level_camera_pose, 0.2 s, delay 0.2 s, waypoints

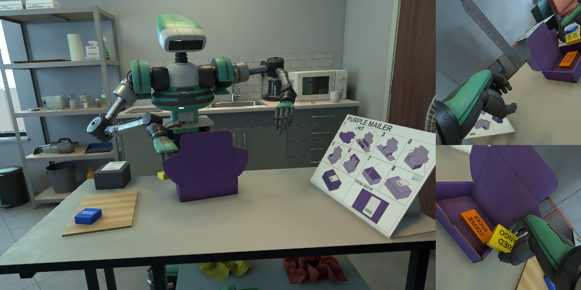R -184 360 1009, 4 99 -11, 57 -12 -81, 51, tips 15 14 125, 21 80 125, 4 81 125, -12 80 122, -27 77 109. L 242 246 1152, -15 91 -39, 31 42 85, 32, tips 15 -24 124, 21 -70 125, 4 -70 125, -12 -71 121, -28 -73 109. Base. Camera 456, -1 25 97, 100 5 0
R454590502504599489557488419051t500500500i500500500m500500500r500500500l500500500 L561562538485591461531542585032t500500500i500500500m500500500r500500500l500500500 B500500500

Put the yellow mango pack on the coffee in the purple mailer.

R473588505503599484530484406036t500509499i500495500m500499500r500499500 L560562538485591461532541585032
